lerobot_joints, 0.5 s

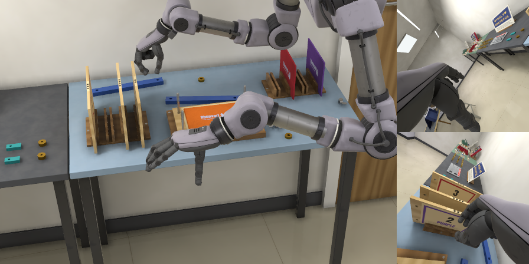R joints 1 6 106 2 -73 15, 479 -300 205, -4 10 -99, 98 -20 -6, 20, tips 15 29 124, 22 65 126, 5 65 126, -11 40 66, -27 38 60. L joints -20 18 130 0 -50 0, 432 342 310, 41 23 -89, -91 21 -36, 96, tips 15 12 123, 26 -105 124, 5 -106 125, -16 -106 122, -40 -102 103. Torso joints 658. Base. Camera 445 1501 1264, -5 -81 -59, -100 8 -3
{"right_j1.pos": 1.1, "right_j2.pos": 5.6, "right_j3.pos": 106.1, "right_j4.pos": 2.5, "right_j5.pos": -73.2, "right_j6.pos": 14.8, "right_grip.pos": 21, "right_thumb_x.pos": 15.3, "right_thumb_y.pos": 29.4, "right_thumb_z.pos": 124.3, "right_index_x.pos": 22.0, "right_index_y.pos": 64.9, "right_index_z.pos": 125.7, "right_middle_x.pos": 5.0, "right_middle_y.pos": 64.6, "right_middle_z.pos": 125.5, "right_ring_x.pos": -11.3, "right_ring_y.pos": 40.1, "right_ring_z.pos": 66.0, "right_little_x.pos": -27.0, "right_little_y.pos": 37.6, "right_little_z.pos": 59.6, "left_j1.pos": -20.2, "left_j2.pos": 17.9, "left_j3.pos": 130.0, "left_j4.pos": -0.1, "left_j5.pos": -49.7, "left_j6.pos": -0.1, "left_grip.pos": 100, "left_thumb_x.pos": 15.0, "left_thumb_y.pos": 12.0, "left_thumb_z.pos": 123.1, "left_index_x.pos": 25.9, "left_index_y.pos": -105.4, "left_index_z.pos": 124.4, "left_middle_x.pos": 5.0, "left_middle_y.pos": -106.2, "left_middle_z.pos": 125.3, "left_ring_x.pos": -16.1, "left_ring_y.pos": -106.3, "left_ring_z.pos": 121.7, "left_little_x.pos": -39.7, "left_little_y.pos": -102.0, "left_little_z.pos": 103.2, "t1.pos": 657.8, "forward.pos": 0.0, "left.pos": 0.0, "turn_left.pos": 0.0}

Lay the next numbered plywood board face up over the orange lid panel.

{"right_j1.pos": 9.6, "right_j2.pos": 4.3, "right_j3.pos": 98.7, "right_j4.pos": 6.9, "right_j5.pos": -71.2, "right_j6.pos": -3.7, "right_grip.pos": 21, "right_thumb_x.pos": 15.4, "right_thumb_y.pos": 28.8, "right_thumb_z.pos": 124.5, "right_index_x.pos": 21.8, "right_index_y.pos": 65.3, "right_index_z.pos": 125.8, "right_middle_x.pos": 5.0, "right_middle_y.pos": 64.0, "right_middle_z.pos": 124.7, "right_ring_x.pos": -11.3, "right_ring_y.pos": 40.2, "right_ring_z.pos": 66.2, "right_little_x.pos": -27.4, "right_little_y.pos": 37.7, "right_little_z.pos": 59.0, "left_j1.pos": -20.2, "left_j2.pos": 18.0, "left_j3.pos": 130.1, "left_j4.pos": 0.0, "left_j5.pos": -49.7, "left_j6.pos": -0.1, "left_grip.pos": 100, "left_thumb_x.pos": 15.0, "left_thumb_y.pos": 12.0, "left_thumb_z.pos": 123.1, "left_index_x.pos": 25.9, "left_index_y.pos": -105.4, "left_index_z.pos": 124.4, "left_middle_x.pos": 5.0, "left_middle_y.pos": -106.2, "left_middle_z.pos": 125.3, "left_ring_x.pos": -16.1, "left_ring_y.pos": -106.3, "left_ring_z.pos": 121.7, "left_little_x.pos": -39.7, "left_little_y.pos": -102.0, "left_little_z.pos": 103.2, "t1.pos": 657.8, "forward.pos": 0.2, "left.pos": 0.2, "turn_left.pos": 0.0}
